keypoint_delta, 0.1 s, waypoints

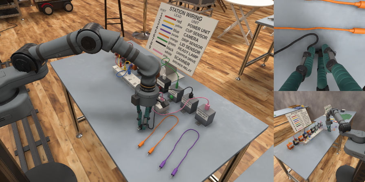R 33 675 604, -6 99 -10, 15 -9 -98, 20. Base. Camera 694, 0 62 78, 100 0 0

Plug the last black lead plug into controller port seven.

R500500502496501511500499485 B500501500
